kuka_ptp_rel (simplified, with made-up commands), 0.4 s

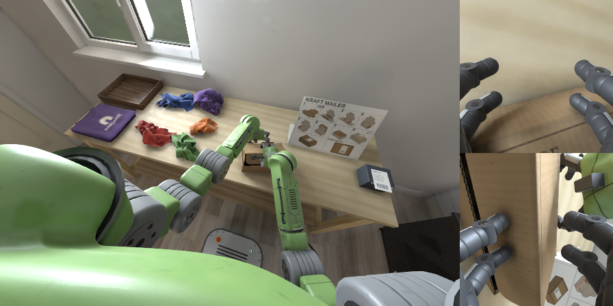R joints -21 -24 49 85 21 -82 27, 551 -27 958, 62 20 -76, 72 22 65, 50, tips 18 -33 147, 18 33 147, -18 33 147, -18 -34 147. L joints -13 25 33 24 29 -66 128, 702 18 865, 40 -25 -88, 13 -94 33, 70, tips 19 43 147, 18 -43 146, -18 -43 146, -18 43 147. Torso joints 783. Base. Head 17 57. Camera 100 20 1616, 51 16 -84, 30 -95 0

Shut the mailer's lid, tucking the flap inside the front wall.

R: PTP_REL {A1 0.75, A2 -1.24, A3 -2.38, A4 1.20, A5 -1.13, A6 5.97, A7 -3.49}
R: GRIP(35.9)
R: SET_thumb({thumb_x 0.0, thumb_y 7.2, thumb_z 0.1})
R: SET_index({index_x 0.0, index_y -8.1, index_z 0.1})
R: SET_middle({middle_x 0.0, middle_y -7.1, middle_z 0.1})
R: SET_ring({ring_x 0.0, ring_y 3.3, ring_z 0.5})
L: PTP_REL {A1 0.00, A2 0.06, A3 -0.05, A4 -0.04, A5 -0.01, A6 0.02, A7 -0.01}
L: GRIP(70.0)
L: SET_ring({ring_x 0.0, ring_y -1.1, ring_z 0.8})
